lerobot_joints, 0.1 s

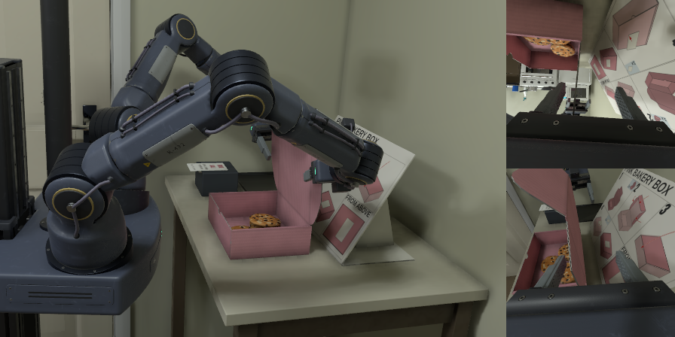R joints 4 51 18 78 38 58 68, 545 47 207, -8 91 -42, 99 11 5, 80. L joints 52 34 18 84 32 73 55, 483 348 171, 30 -81 -51, 95 32 5, 80. Torso joints 553. Base. Camera 278 -1165 587, 8 95 -29, 100 -6 6
{"right_j1.pos": 3.8, "right_j2.pos": 50.9, "right_j3.pos": 17.6, "right_j4.pos": 77.9, "right_j5.pos": 38.3, "right_j6.pos": 58.2, "right_j7.pos": 67.6, "right_grip.pos": 73, "left_j1.pos": 51.9, "left_j2.pos": 33.7, "left_j3.pos": 18.1, "left_j4.pos": 84.4, "left_j5.pos": 32.0, "left_j6.pos": 73.2, "left_j7.pos": 54.8, "left_grip.pos": 72, "t1.pos": 552.6, "forward.pos": 0.0, "left.pos": 0.0, "turn_left.pos": 0.0}

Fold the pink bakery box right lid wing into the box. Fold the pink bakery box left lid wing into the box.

{"right_j1.pos": 3.9, "right_j2.pos": 54.2, "right_j3.pos": 17.7, "right_j4.pos": 77.8, "right_j5.pos": 38.6, "right_j6.pos": 56.0, "right_j7.pos": 65.1, "right_grip.pos": 73, "left_j1.pos": 51.8, "left_j2.pos": 33.6, "left_j3.pos": 18.1, "left_j4.pos": 84.6, "left_j5.pos": 32.1, "left_j6.pos": 72.9, "left_j7.pos": 54.8, "left_grip.pos": 72, "t1.pos": 552.7, "forward.pos": 0.0, "left.pos": 0.1, "turn_left.pos": 0.0}
